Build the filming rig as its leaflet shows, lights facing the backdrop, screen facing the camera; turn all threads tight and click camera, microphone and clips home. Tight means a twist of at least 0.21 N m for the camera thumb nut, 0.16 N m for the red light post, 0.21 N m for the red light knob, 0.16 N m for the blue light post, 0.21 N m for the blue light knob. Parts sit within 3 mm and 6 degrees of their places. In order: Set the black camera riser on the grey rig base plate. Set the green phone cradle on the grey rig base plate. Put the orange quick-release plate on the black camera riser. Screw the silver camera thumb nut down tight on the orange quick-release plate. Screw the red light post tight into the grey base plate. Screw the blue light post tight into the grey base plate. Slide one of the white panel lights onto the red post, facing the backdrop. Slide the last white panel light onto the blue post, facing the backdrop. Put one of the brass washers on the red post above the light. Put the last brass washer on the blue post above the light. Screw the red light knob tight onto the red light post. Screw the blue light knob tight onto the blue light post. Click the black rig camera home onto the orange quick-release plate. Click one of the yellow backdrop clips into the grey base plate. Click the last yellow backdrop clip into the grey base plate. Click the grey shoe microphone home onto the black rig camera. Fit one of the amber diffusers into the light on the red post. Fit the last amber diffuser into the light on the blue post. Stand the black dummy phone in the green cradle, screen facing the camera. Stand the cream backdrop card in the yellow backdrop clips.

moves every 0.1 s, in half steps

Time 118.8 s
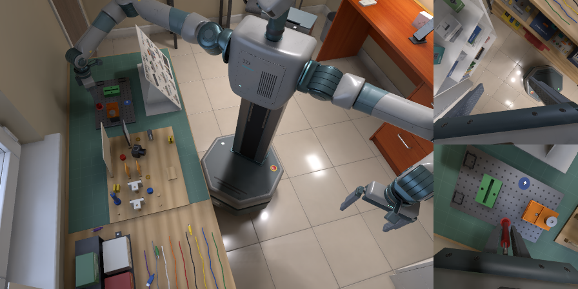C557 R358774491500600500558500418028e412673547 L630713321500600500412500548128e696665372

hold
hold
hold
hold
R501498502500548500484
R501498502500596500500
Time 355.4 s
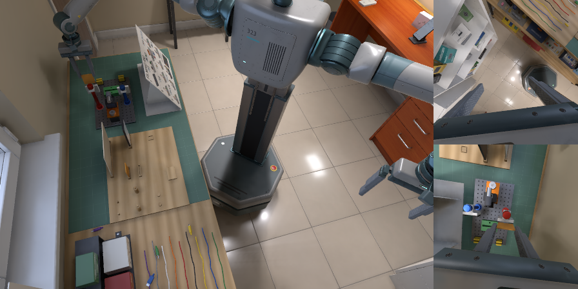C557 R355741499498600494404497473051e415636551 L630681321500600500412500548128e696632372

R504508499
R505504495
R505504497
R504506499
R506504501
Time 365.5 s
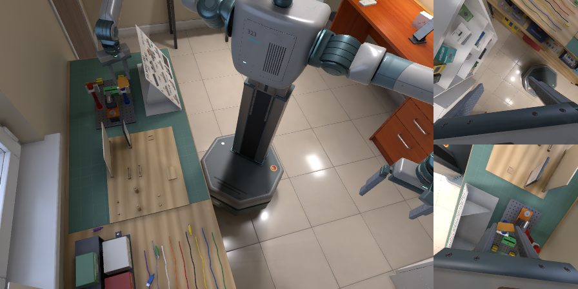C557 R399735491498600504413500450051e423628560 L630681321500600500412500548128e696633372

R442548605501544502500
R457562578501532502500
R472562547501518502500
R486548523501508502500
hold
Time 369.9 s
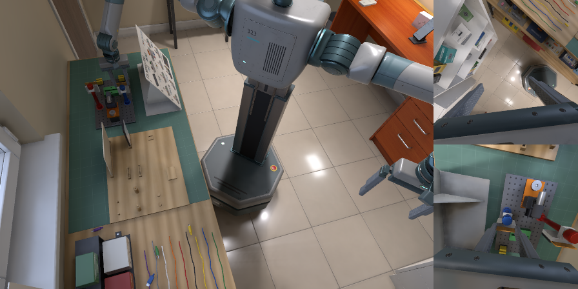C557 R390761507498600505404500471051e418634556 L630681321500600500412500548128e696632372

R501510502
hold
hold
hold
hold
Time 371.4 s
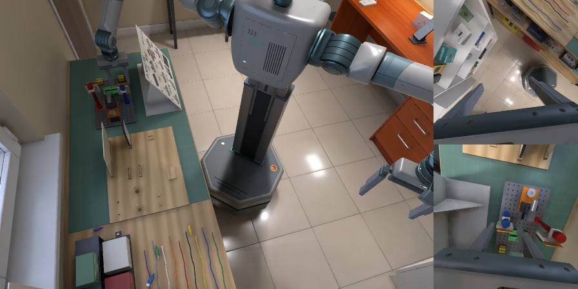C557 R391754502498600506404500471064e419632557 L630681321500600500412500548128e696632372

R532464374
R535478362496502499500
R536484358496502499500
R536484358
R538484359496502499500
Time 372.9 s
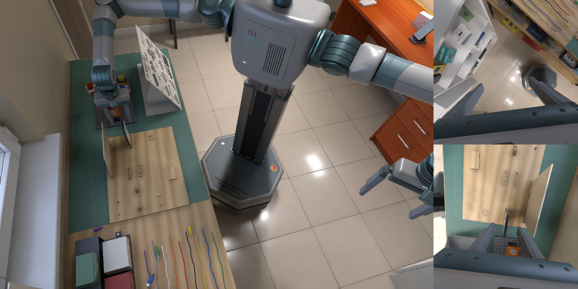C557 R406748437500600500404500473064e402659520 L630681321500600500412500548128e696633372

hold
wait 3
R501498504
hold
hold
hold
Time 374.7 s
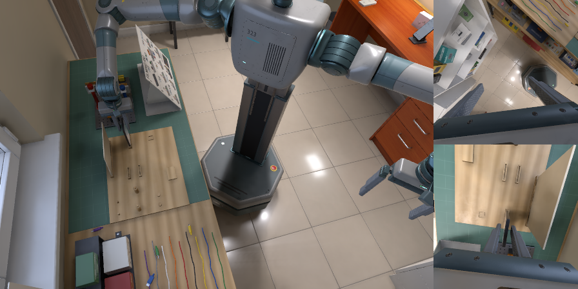C557 R406762438500600500404500473028e402664517 L630681321500600500412500548128e696633372

hold
R501498502
hold
hold
R500498502500500500472
hold
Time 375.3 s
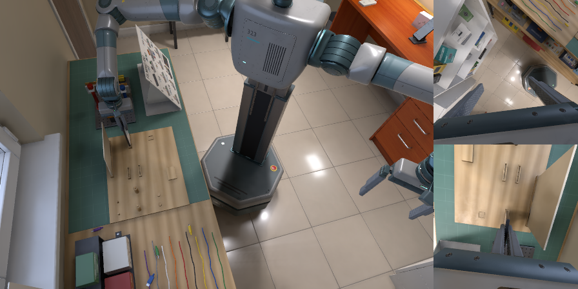C557 R406762438500600500404500473008e402664517 L630681321500600500412500548128e696633372

hold
hold
R502490500
R502474500
R501448504500502500500
R500420510500504500500
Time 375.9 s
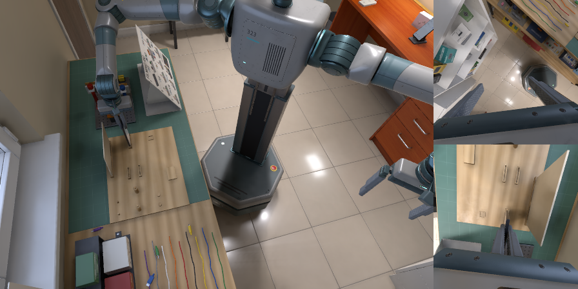C557 R406757438500600500404500474008e402663518 L630681321500600500412500548128e696633372

R499398529500512500500
R499388555500526500500
R499392584500540500500
R495406608500550500500
R491422625500558500500
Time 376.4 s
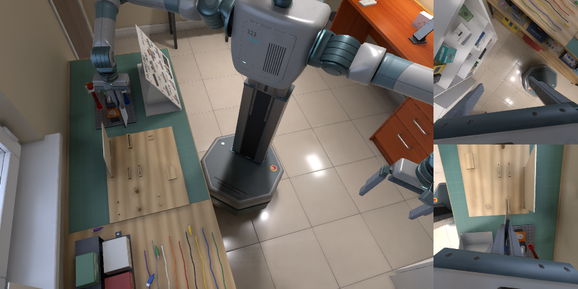C557 R405736453500600500400500498008e405651533 L630681321500600500412500548128e696633372

R485438634500564500500
R477450639500568500500
R467460638500572500500e572428612
R453466637500574500500
R441472634500574500500
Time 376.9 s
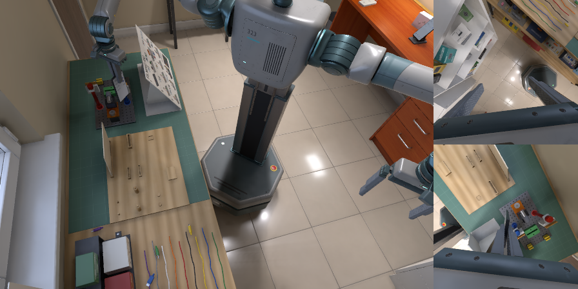C557 R399726482500600499412500548008e420634558 L630681321500600500412500548128e696633372

R428480629500574498500
R418488622502574500500
R409498614502572500500e533482533
R401512606501570502500e518496519
R403536596501564502500
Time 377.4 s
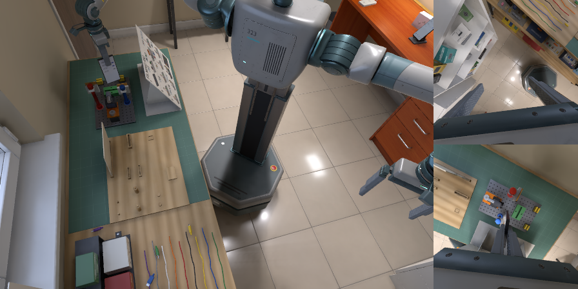C557 R383725504500600500445501584008e430627568 L630681321500600500412500548128e695632372

R410564585501558502500
R431590564501544502500
R458606539501526502500
R481604518
R497586505500504500500
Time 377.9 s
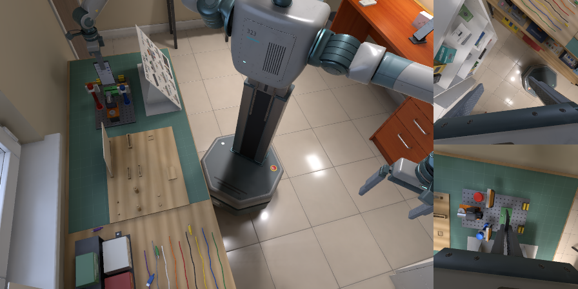C557 R369746517500600500473500596008e425631563 L630681321500600500412500548128e695632372

R501556502
R504528501500500500500
hold
hold
hold
hold
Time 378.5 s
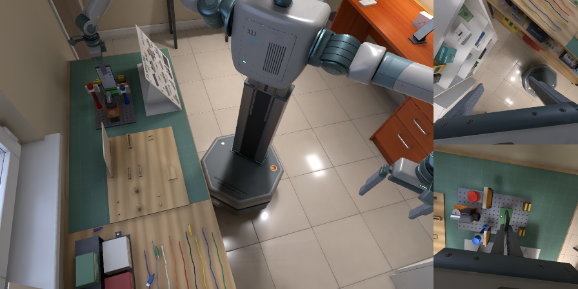C557 R369751518500600500473500596008e422633561 L630681321500600500412500548128e696632372

hold
hold
R502496499
hold
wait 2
R504506501503500507500e503506505
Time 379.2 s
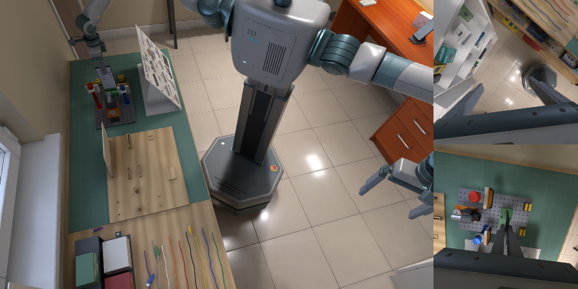C557 R369751517500600500473500596008e422633561 L630681321500600500412500548128e696632372

R508514500504500511500e501502502
R511518498505500514500e501502502
R511516498504500511500e499498498
R509510496
R508504494
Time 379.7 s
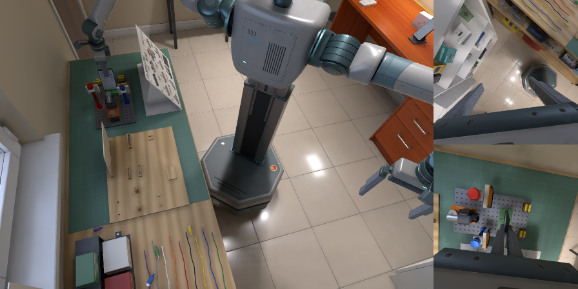C557 R371754517493600503473495596008e422634561 L630681321500600500412500548128e695633372

R506500491
R505500495498500500500
R505500503494500499500
R505500512490500498500
R501502513492500492500
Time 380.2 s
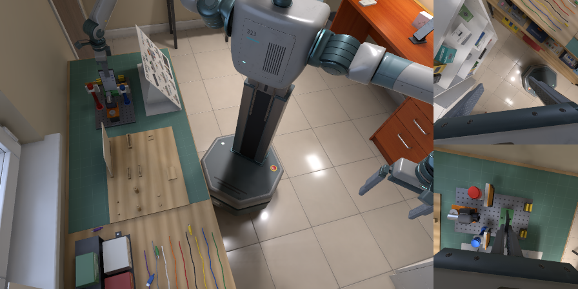C557 R371755516493600501473497596008e423633561 L630681321500600500412500548128e695633372

R494502509495500486500
R491504504
R492504500502500490500
R496502499501500496500
hold
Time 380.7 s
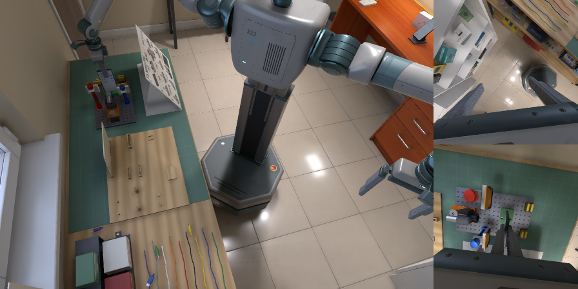C557 R370756517500600500473500596008e421635559 L630681321500600500412500548128e695633372

hold
hold
hold
hold
R502506499502500500500
R503512497504500501500
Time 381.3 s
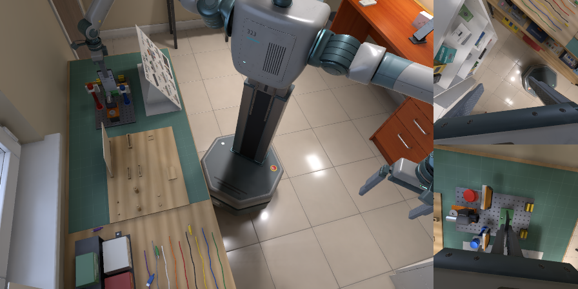C557 R370757517500600500473500596008e421635559 L630681321500600500412500548128e695633372

R503514497
R500512498
R500508500
R502506500
hold
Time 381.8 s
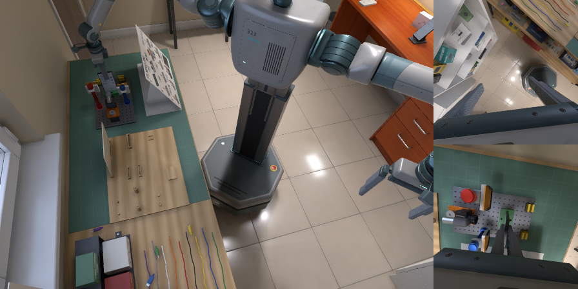C557 R369759517500600501473499596008e419637557 L630681321500600500412500548128e695633372

hold
hold
R502502500498500500500
hold
hold
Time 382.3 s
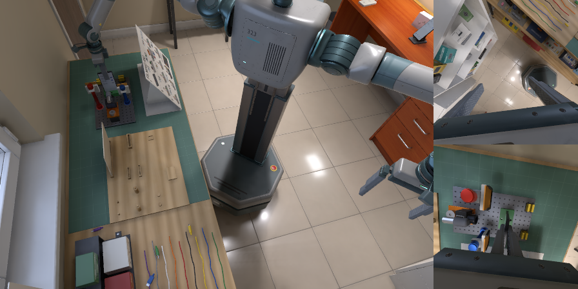C557 R369759517500600501473499596008e419637557 L630681321500600500412500548128e695633372

hold
R502502500500500500531
hold
hold
hold
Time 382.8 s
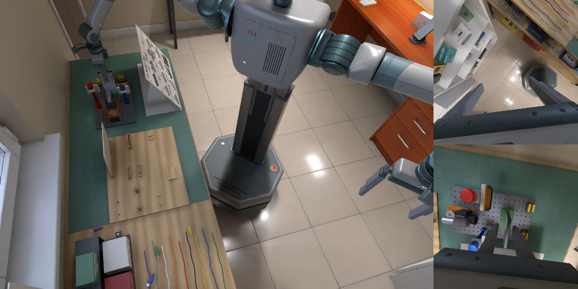C557 R369760516500600501473499596039e419637557 L630681321500600500412500548128e695633372

hold
hold
R502488500
R502472500
R502450500
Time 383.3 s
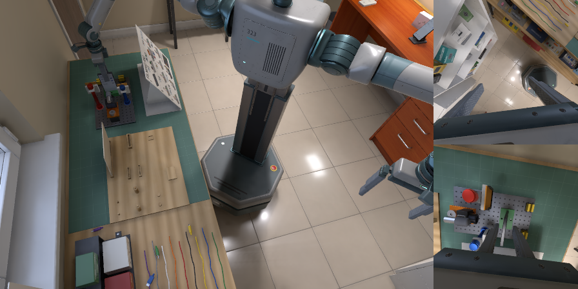C557 R370758516500600501473499596039e419636558 L630681321500600500412500548128e695633372

R502430500
R507420481500490500500
R513420444500476500500e511490513
R521436402498458500500e490512489
R526460373498446500500
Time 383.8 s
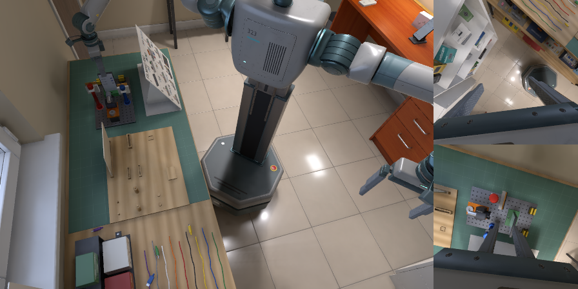C557 R371743509499600501462499592039e422633561 L630681321500600500412500548128e695632372

R530482357500438500500
R532494349500434500500
R532496347500434500500
R532496347500434500500
R532496349500434500500
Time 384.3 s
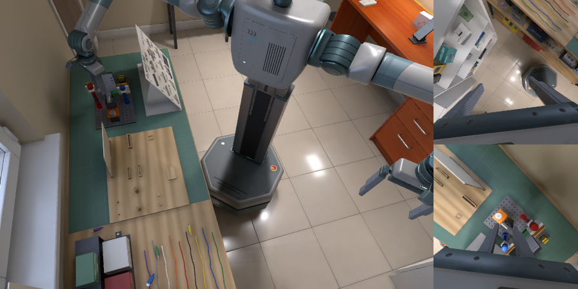C557 R377741473499600501420499561039e412642547 L630681321500600500412500548128e695632372

R532496349498434500500
R532496347498434500500
R532496347498434500500
R532496347500434500500e464550372
R532496347500436500500e470544366
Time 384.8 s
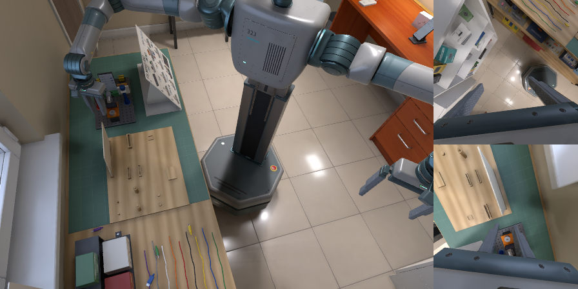C557 R383741440500600500401500515039e403654524 L630681321500600500412500548128e696633372

R531496351500438500500
R529496359500440500500
R524502380500448500500
R519510410500460500500
R513514446498474500500
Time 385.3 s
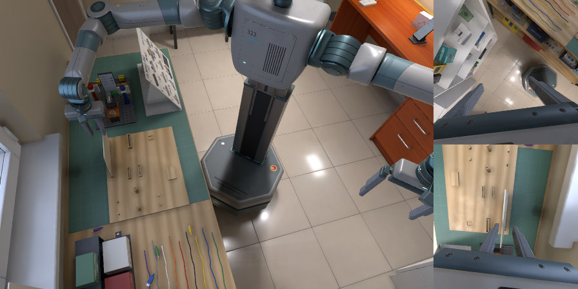C557 R388741415500600501402500479039e399661498 L630681321500600500412500548128e696633372

hold
hold
hold
hold
hold
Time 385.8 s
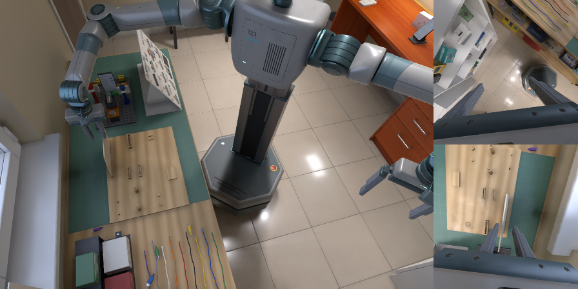C557 R389743412500600500404500473039e399663495 L630681321500600500412500548128e696633372

hold
hold
hold
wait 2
R500498502500500500511
R500502502
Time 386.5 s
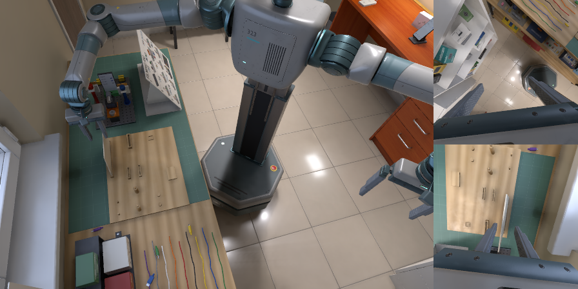C557 R388743412500600500404500473050e399663495 L630681321500600500412500548128e696633372

R500512502
R500528502
R500550502
R500566502
R501566502
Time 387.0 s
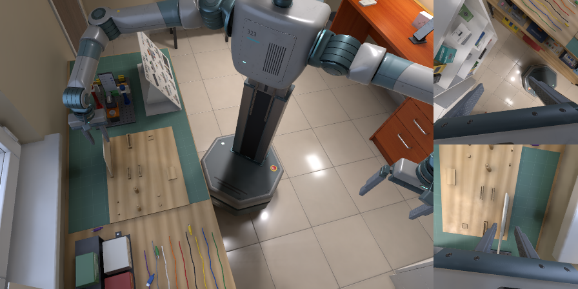C557 R388752412500600500404500473050e400665494 L630681321500600500412500548128e696633372

R501552502500500502500
R501530502
hold
hold
hold
R500500502500500500460
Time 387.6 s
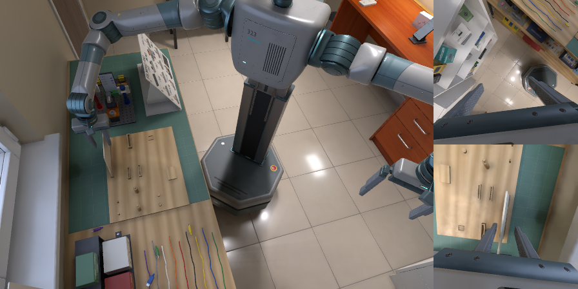C557 R388757412499600500404499473050e400668493 L630681321500600500412500548128e696633372

R500500502500500500460
R501498502500500500460
R501498502500500500486
R500496502
R500480502
